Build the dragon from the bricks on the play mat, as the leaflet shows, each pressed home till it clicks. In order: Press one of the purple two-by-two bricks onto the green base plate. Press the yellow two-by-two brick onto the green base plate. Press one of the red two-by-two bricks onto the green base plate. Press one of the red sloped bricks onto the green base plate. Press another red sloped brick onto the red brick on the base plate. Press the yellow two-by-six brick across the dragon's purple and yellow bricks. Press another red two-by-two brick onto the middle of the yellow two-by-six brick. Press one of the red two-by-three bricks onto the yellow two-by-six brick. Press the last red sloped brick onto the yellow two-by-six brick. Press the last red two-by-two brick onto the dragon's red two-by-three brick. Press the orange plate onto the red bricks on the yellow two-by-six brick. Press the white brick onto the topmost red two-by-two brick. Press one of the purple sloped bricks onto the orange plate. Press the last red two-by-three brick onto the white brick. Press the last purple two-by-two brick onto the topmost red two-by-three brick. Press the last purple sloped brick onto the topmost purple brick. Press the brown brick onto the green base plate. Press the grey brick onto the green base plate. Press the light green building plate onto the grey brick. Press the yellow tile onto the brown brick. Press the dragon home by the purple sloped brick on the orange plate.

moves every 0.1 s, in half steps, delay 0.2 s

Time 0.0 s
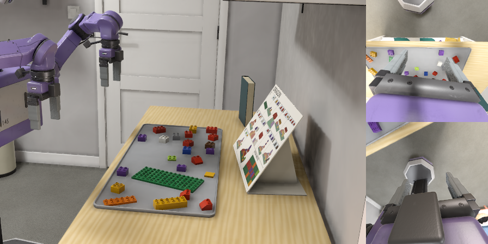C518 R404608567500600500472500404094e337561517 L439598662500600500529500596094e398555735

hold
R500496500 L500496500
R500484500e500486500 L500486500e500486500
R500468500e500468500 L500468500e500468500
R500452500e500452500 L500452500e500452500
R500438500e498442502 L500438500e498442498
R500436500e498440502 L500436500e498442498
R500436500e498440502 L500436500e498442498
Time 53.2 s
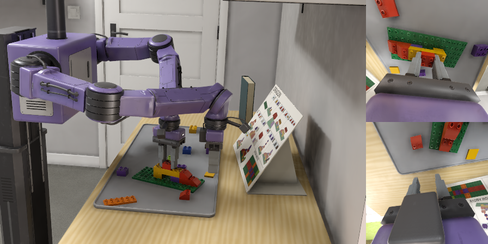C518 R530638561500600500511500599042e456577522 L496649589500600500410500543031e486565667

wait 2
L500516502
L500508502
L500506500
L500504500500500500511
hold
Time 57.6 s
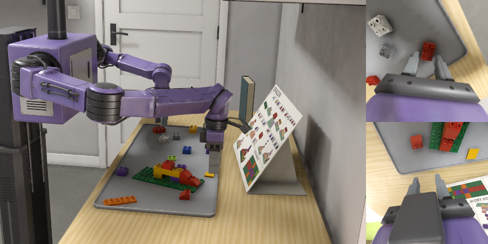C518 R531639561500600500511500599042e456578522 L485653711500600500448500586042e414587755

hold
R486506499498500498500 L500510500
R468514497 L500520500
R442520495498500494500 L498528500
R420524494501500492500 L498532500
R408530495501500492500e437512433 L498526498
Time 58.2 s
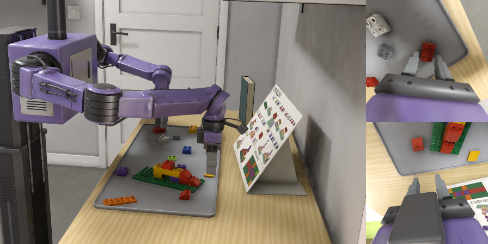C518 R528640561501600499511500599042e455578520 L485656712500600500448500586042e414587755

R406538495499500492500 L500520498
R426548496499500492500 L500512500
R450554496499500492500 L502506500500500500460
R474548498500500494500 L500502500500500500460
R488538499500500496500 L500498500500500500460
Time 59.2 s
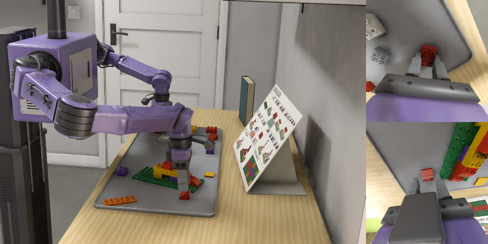C518 R509653559510599499511500599042e441582506 L485660712500600500449500586031e415587755

L502426444500524502500
L503426412500528502500
L505434388500528500500
L504446372500528500500
L505456364500528500500
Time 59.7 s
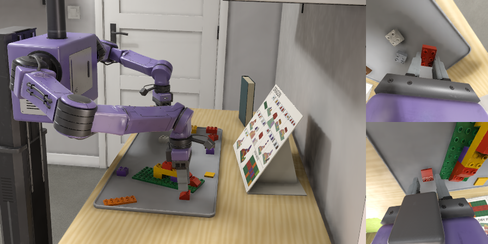C518 R509653559510599499511500599042e441582506 L485647702500600500461500592031e420583756

L503466360500528500500
L503474358498530502500
L504480354498530502500
R500500500 L504484352496530502500
L504486352496528500500
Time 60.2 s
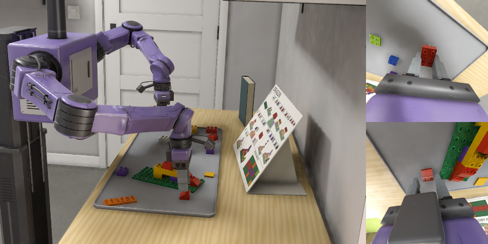C518 R509653559510599499511500599042e441582506 L486639675500600502481498598031e449561748

L502490350496528500500
L502492350496528500500
L504494350496530500500
L504496350496530500500
L504498350498530500500e557510364
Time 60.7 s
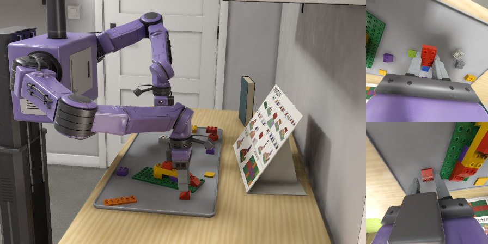C518 R509653559510599499511500599042e441582506 L487637648500600501499499600031e473550723

L504502350498528500500e545516363
L504504352498528500500
L505508356496528500500
L505512366496530500500
L503518384498530500500
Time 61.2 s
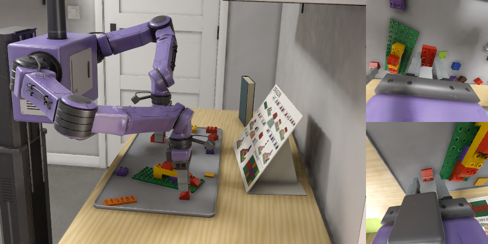C518 R509653559510599499511500599042e441582506 L488636615500600501521499598031e484550695

L503522406498528500500
L503524436498524500500
L503524460498518500500
L504516480
L503510492
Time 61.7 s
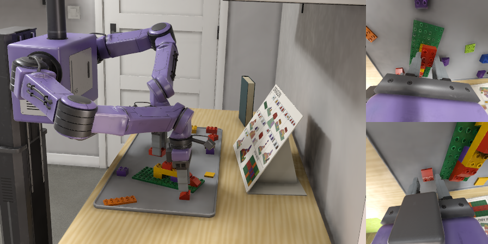C518 R509653559510599499511500599042e441582506 L488640595500600501540499592031e486555673

hold
hold
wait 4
L500508500
L498518500
L500528500
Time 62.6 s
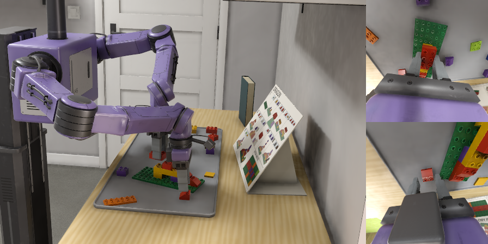C518 R509653559510599499511500599042e441582506 L489642593500600500542500591031e485557671

L500530500
L502526500
L502518500
L502510500
L502506502
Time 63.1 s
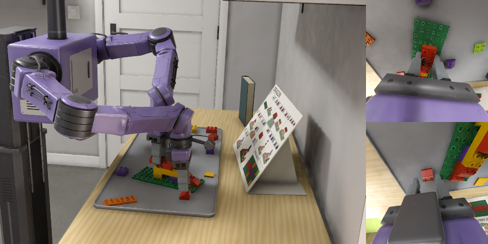C518 R509653559510599499511500599042e441582506 L488646593500600500542500591031e486559670

L502510502
L500516500
L500524500
L500526500500502500500
L500524500
